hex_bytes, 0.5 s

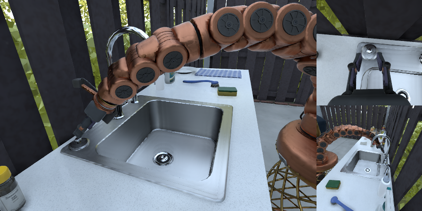R -249 281 475, -67 72 18, 26 0 97, 41. Camera 1261, -2 41 91, 100 5 0

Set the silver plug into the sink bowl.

7EA7FCA5280080080092C
